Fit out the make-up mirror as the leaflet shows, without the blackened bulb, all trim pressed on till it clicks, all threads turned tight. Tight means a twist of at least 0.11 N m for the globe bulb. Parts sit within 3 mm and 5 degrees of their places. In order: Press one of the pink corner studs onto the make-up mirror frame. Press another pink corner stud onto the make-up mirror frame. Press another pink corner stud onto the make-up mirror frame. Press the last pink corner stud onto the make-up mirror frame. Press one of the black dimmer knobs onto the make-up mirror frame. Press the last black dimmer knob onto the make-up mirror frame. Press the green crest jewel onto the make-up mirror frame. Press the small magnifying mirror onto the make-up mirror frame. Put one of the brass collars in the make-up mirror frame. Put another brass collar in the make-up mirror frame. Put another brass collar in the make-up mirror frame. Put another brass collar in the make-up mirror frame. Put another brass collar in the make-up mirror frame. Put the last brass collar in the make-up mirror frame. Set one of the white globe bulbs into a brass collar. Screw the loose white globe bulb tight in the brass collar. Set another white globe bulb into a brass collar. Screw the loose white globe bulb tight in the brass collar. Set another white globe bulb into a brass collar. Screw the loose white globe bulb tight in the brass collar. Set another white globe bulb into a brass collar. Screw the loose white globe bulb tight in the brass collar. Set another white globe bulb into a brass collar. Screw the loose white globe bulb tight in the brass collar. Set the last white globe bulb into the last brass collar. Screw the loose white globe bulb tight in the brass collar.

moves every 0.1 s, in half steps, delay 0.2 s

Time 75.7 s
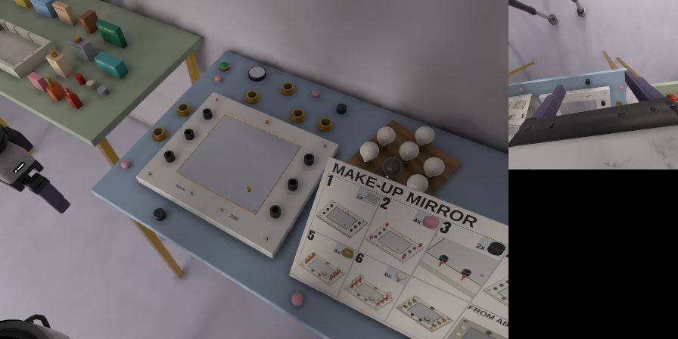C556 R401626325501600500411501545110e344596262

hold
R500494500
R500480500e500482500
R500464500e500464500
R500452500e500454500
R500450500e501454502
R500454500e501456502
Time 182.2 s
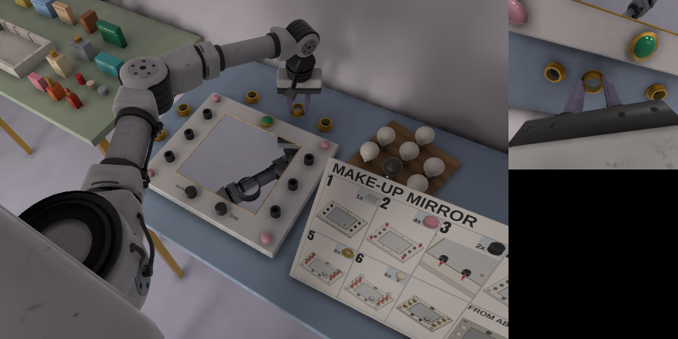C556 R519684419501600501401501511032e439612375

R477480394498518501500e443490491
R477484392498518501500
R477488392498518501500
R475490393498518501500
R475494393497518499500
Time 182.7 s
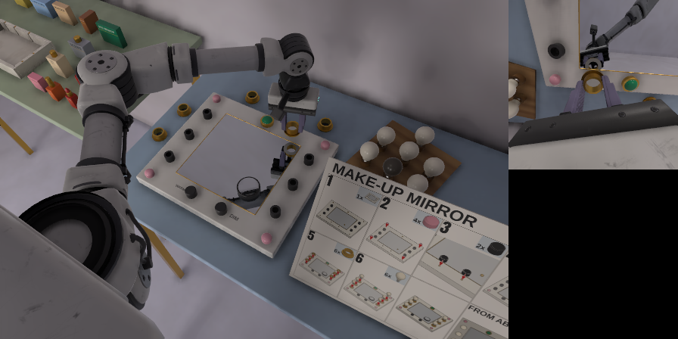C556 R514677395501600501403501526032e427608373

R477496392497518499500
R479500395498518501500
R479504402500518500500
R481506417500518500500
R486504436498516501500
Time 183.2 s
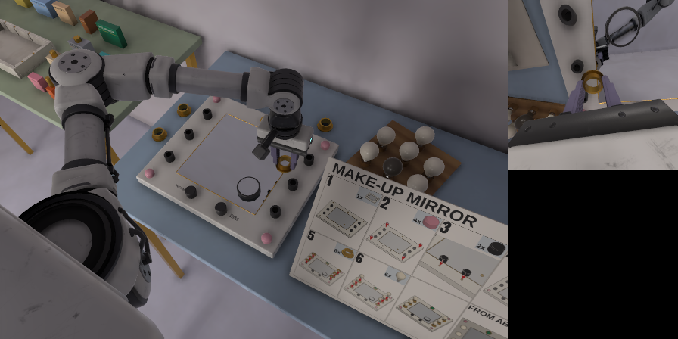C556 R508675367501600500409501541032e418606371

R490504454498510501500e500508500
R494504471498506501500
R498502485
hold
hold
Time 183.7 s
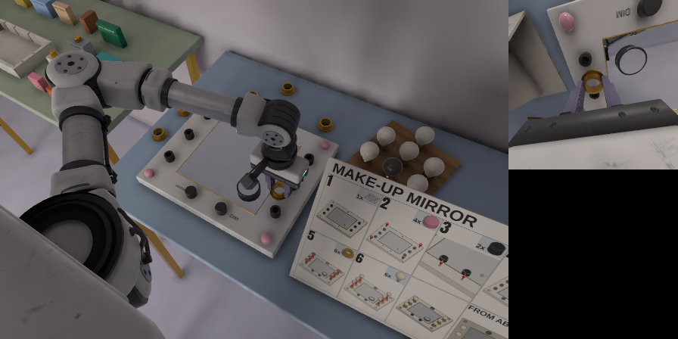C556 R504677352501600500414501552032e416606370

hold
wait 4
R498502497
R495504489
R493506481
R492508476
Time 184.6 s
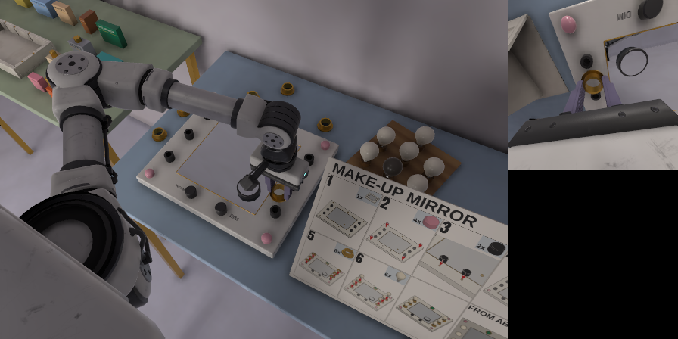C556 R504677351501600499415501552032e417607370

R491510475
R492510479
R493510485
R496512490
R499512494
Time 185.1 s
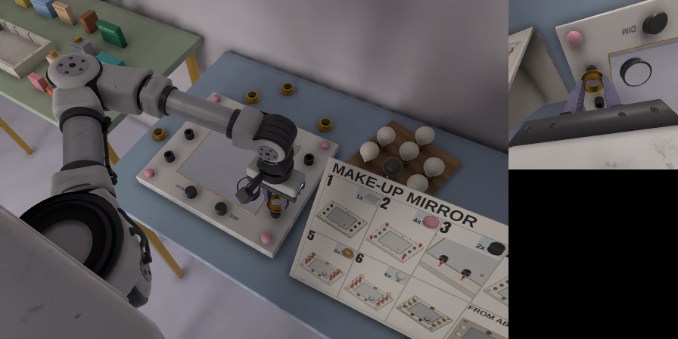C556 R502679345501600500415501552032e416607370

R501510497
hold
hold
hold
R500502500
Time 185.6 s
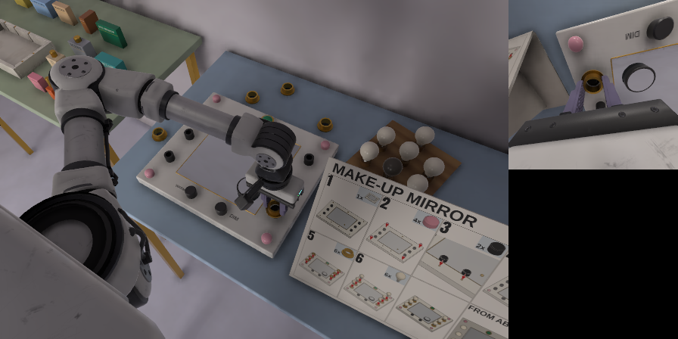C556 R502682344501600499415501552032e416609370

R500506500
R500510500
R500512500
R500512500
R500510500
R498510501
